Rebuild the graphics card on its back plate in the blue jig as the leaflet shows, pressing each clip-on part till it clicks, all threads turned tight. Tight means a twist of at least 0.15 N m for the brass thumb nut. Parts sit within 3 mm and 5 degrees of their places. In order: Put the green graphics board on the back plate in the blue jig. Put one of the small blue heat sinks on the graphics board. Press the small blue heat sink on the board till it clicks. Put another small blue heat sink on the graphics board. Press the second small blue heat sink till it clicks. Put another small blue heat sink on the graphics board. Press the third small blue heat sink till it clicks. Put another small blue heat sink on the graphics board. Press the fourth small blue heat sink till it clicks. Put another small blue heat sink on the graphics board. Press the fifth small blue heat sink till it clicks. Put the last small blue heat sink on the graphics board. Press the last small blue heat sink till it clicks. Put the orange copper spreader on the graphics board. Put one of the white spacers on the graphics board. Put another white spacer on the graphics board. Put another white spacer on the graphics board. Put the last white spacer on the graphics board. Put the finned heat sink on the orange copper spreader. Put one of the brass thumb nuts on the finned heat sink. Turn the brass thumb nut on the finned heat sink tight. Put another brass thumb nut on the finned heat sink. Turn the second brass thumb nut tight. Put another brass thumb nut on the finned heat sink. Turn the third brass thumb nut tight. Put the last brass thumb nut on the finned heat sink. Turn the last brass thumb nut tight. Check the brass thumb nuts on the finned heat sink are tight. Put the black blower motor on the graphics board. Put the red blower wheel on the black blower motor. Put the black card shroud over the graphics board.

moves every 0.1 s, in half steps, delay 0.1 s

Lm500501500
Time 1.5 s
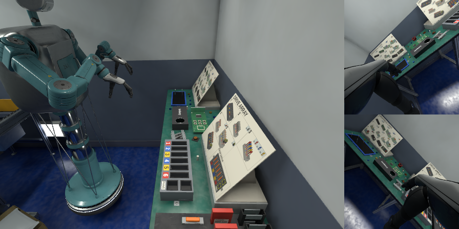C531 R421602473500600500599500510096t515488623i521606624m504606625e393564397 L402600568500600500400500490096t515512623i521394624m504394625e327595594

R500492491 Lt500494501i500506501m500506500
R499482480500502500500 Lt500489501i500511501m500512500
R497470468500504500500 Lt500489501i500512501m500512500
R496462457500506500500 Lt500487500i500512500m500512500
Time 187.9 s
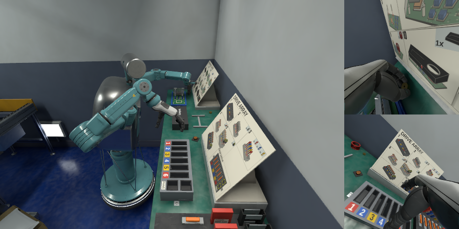C531 R492615412500600500598500482096t515488623i521606624m504606625e416599376 L533671633500600500484500401016t515469625i524439625m506439625e458622626

L500444500e498470501
L489436501500504500500
L473440505500508500500
L453458509500512500500
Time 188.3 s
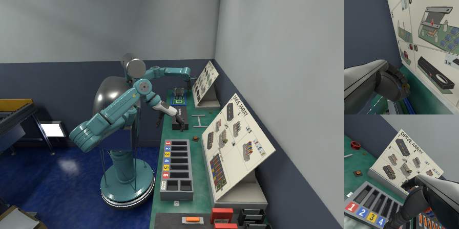C531 R492615412500600500598500482096t515488623i521606624m504606625e416599376 L532660633500600500483500402015t515469625i524439626m506439625e457617627

L438480512500514500500
L438494512498514501500
L453500509498510501500
L471500504500506500500
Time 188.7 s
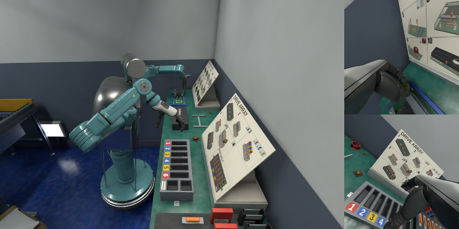C531 R492615412500600500598500482096t515488623i521606624m504606625e416599376 L520656635501600500473500404015t515469625i524439626m506439625e445616634

L488500502501504502500
hold
hold
hold
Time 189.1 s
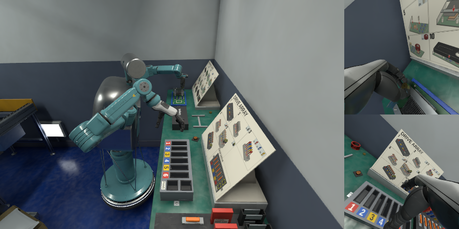C531 R492615412500600500598500482096t515488623i521606624m504606625e416599376 L518656636500600500471500404015t515469625i524439626m506439625e441616636

L500508500
L499514498497498499500
L500516500
L500512500500500500500
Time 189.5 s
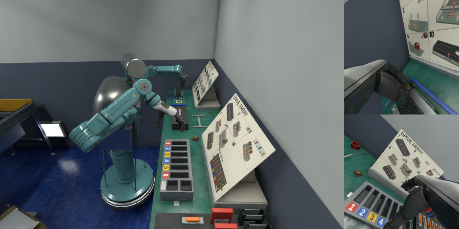C531 R492615412500600500598500482096t515488623i521606624m504606625e416599376 L518658636500600499472499404015t515469625i524439626m506439625e441617636

L500508500
hold
hold
hold
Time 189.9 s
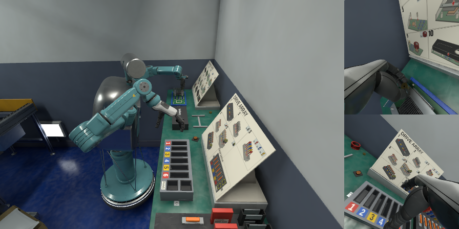C531 R492615412500600500598500482096t515488623i521606624m504606625e416599376 L517659636500600500472500404015t515469625i524439626m506439625e441617636

L500500500
L500502500500526500500t500490497i499506498m500505498
L502504499500574500500t501487496i499507497m500507497e439498521
L501502497499608498500i499507498
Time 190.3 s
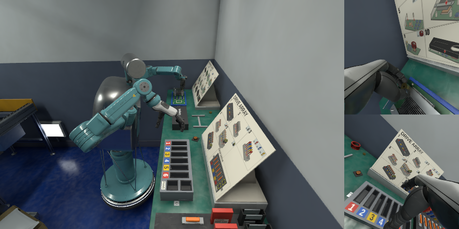C531 R492615412500600500598500482096t515488623i521606624m504606625e416599376 L517659636500600500459500409014t515469624i524440625m506439625e440617637

L501502497499620498500t501486496
L501502497500616500500
L502500499500606500500
L500500500497598499500
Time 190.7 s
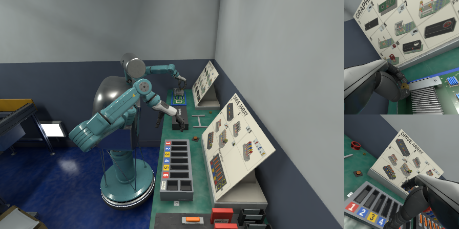C531 R492615412500600500598500482096t515488623i521606624m504606625e416599376 L517660635499600500403499477014t514469624i524441625m506440625e422618641

L500500500499596498500
L502502499499596498500
L502500499500598500500e552502491
L502500499500604500500
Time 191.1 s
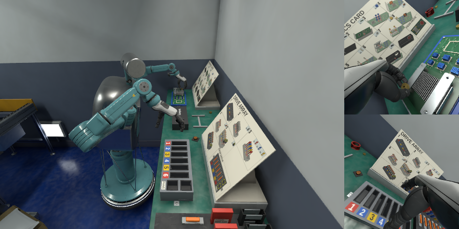C531 R492615412500600500598500482096t515488623i521606624m504606625e416599376 L517660636499600499406500535014t515469624i524441625m506440625e424619641

L502500499500604500500
L501500497500570500500
hold
hold
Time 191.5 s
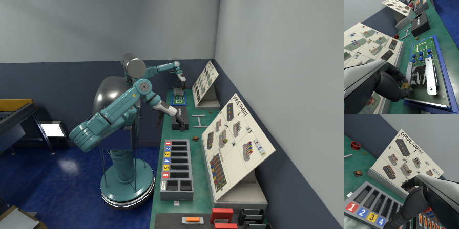C531 R492615412500600500598500482096t515488623i521606624m504606625e416599376 L517659636500600499441500581014t516469624i524440625m506441625e439619637

hold
hold
Lt500493498i499503499m500502499
L500498500500490500500t500499500i500501500m500501500
L500496500501450502500t500501500i500499500m500499500e450490517
